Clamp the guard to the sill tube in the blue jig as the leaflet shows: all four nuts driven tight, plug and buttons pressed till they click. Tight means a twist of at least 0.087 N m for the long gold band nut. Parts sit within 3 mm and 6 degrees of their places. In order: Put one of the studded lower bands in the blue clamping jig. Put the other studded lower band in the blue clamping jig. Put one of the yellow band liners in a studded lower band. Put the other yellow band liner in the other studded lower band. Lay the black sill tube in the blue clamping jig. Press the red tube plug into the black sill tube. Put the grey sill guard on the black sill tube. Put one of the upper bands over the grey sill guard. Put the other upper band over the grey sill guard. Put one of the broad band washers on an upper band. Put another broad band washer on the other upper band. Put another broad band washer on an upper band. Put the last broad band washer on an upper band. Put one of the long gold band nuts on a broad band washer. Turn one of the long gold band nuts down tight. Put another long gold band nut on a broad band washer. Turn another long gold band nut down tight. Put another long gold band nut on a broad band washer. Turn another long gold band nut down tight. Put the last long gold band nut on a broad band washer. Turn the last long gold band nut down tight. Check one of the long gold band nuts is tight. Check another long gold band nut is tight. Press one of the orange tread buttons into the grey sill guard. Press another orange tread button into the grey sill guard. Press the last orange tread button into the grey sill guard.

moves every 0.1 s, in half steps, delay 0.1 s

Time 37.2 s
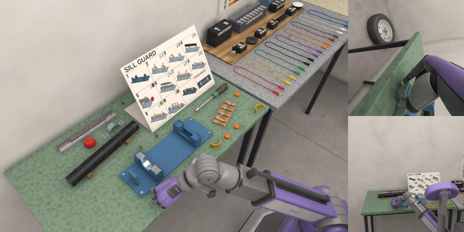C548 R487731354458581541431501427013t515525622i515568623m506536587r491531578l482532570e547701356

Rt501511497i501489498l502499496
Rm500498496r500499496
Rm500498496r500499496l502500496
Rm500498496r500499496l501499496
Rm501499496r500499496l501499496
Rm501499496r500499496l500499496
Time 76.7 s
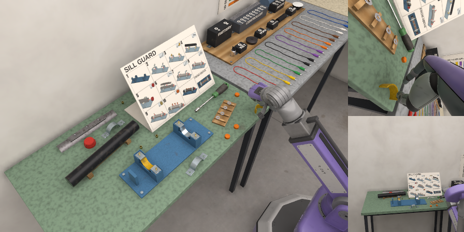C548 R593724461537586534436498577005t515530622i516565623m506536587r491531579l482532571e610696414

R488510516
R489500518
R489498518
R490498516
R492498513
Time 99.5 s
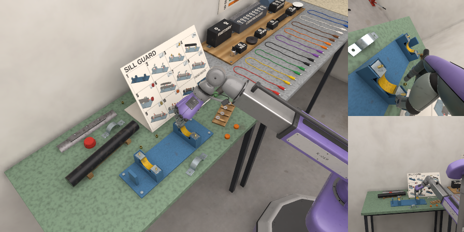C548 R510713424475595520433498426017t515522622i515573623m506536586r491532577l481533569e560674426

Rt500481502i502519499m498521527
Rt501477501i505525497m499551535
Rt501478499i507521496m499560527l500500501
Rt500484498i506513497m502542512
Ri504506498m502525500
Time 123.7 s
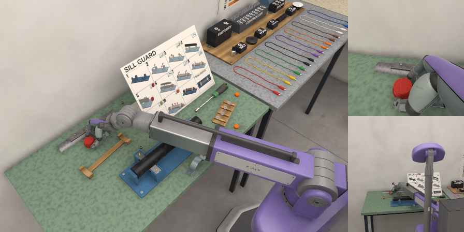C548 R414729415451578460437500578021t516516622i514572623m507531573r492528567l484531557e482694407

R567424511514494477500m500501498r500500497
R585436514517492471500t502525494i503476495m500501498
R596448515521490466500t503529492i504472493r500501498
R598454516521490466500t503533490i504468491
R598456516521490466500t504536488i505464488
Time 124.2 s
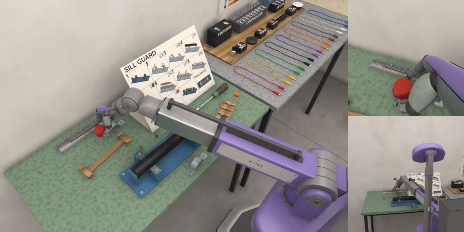C548 R432712419471591470433503574021t515516622i516572623m507533570r492528564l483531556e492672407

R598458516520490464500t504540485i507461486
R598460516520490464500t505541484i508459484
R598460516522490464500
R598462516522490464500
R598462514520492464500
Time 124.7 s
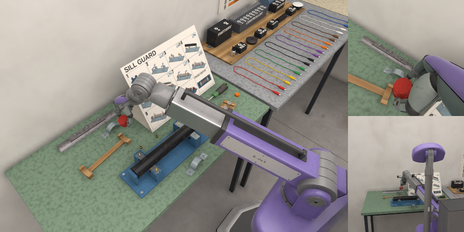C548 R454704423496599484430509571021t516516622i514571623m507533570r492529564l483530556e500661405

R598464516520492464500
R598466516520490464500
R598466516522490464500
R598466514522490464500
R598468514520490464500
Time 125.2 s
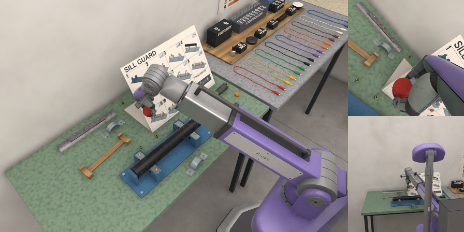C548 R478696427525597502428517568021t517516622i514571623m507533570r492529564l483530556e510652402

R598470516520490464500
R598470516522492464500t502541484
R600472516522492464500
R600472514522492464500
R598474516520490464500
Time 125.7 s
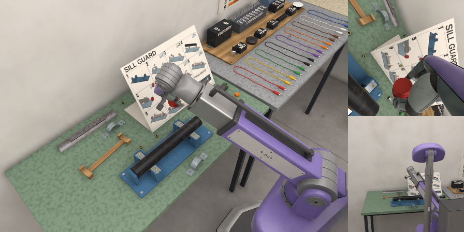C548 R502688431549584521429525566021t517516622i514571623m507533570r492529564l483530556e520649397

R594476515520492464500
R590480515519492466500
R575484512516494473500
R556488509513494478500
R531492505
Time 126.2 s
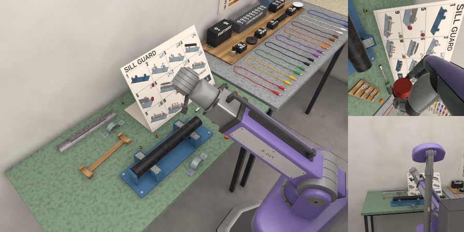C548 R524683435567565537432532566021t517516622i514571623m507533570r492529564l483530556e531651393

hold
R504498501t501534489i506466490m500500499
R502500502t499525493i504475494m500499499r500500498l500501500
Rt498520495i503480496
hold
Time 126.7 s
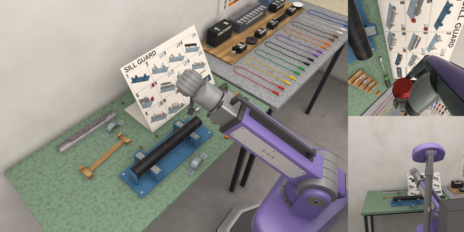C548 R528682436570559540433534566021t516516622i514572623m507532569r492529564l483531556e533652392

Rt501519496l501500501
R502500502
R502502502
hold
hold
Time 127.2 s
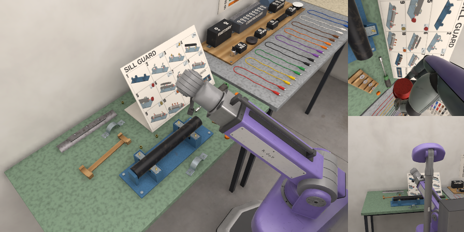C548 R528682436570559540433534566021t514515622i515572623m507532569r492529563l483531556e533652392

Rt503521495i503480496m500501501
hold
R502502502e500504500
R502512502
R502526502e500528500
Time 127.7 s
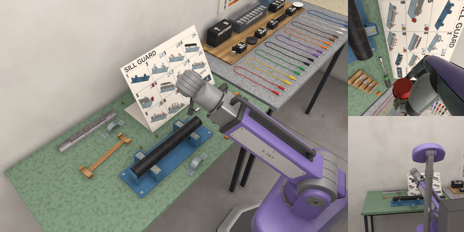C548 R528683436570559540433534566021t515516622i515572623m507532570r492529563l483531556e533653392

R502542500e500544498
R502556500e500558498
R502558500e500560498
R502556502e500556500
R502542502e500544498
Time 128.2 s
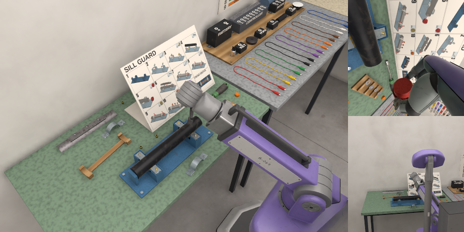C548 R528694436570559540433534566021t515516622i515572623m507533570r492529563l483531556e533663392

R502540502e500542498
R500546502e498548500
R500552502e498552500
R502544500e500546498
R502540500e500544498
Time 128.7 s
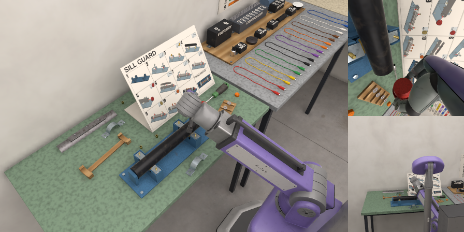C548 R528706436570559540433534566021t515516622i515572623m507533570r492529563l483531556e533675392

R502536500e500540498
R502526502e498530500
hold
hold
hold
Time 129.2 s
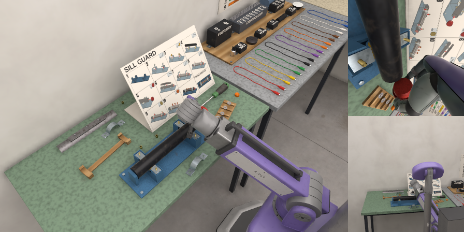C548 R528712436570559540433534566021t515516622i515572623m507533570r492529563l483531556e533683392

hold
hold
R500514500
R500530500
R500538500
R502534500502502500500
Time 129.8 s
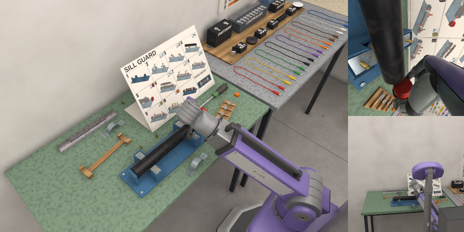C548 R528715436570559540433534566021t515516622i515572623m507533570r492529563l483531556e533685392

R502520500
R502508502500500500500
Rt503520496
hold
R502500500
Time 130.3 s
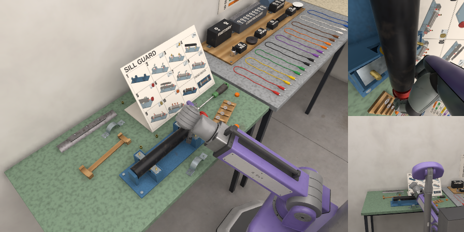C548 R528719436570559540434534566022t516516622i515572623m507533570r492529563l483531556e533689392

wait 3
R502500500
hold
Rt500521495
hold
hold
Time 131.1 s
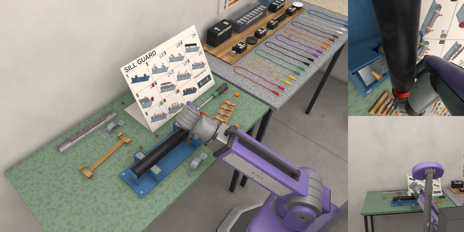C548 R528720436570559540434534566022t517515622i515572623m507533570r492529563l483531556e533689392

R498498500
R494498499
R491498495498502502500
R493500495
R493500495
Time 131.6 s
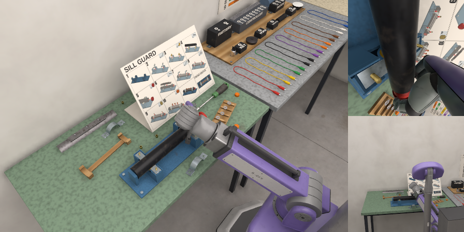C548 R527720436570559540434534567022t517515622i515572623m507533570r492529563l483531556e532689392

R495498495
R493498493
R493498493
R492500491
R492498491t501522495i503478495
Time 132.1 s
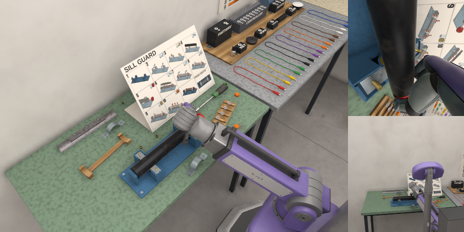C548 R525720434570560539434534567022t517516622i515572623m507533570r492529563l483531556e531689391

R490498489t501526493i504474493
R490498489t501530491i504470491
R490498489t502534489i505466489
R492498491t503538487i506463488
R490498489t505541484i507460485
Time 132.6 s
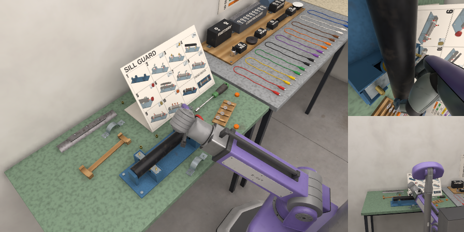C548 R523720432570560539434534567021t515516622i515571623m507533570r492529563l483531556e529689389

R488498488i504459484
R488498488t508541484
R488496488
Rt507541484
hold
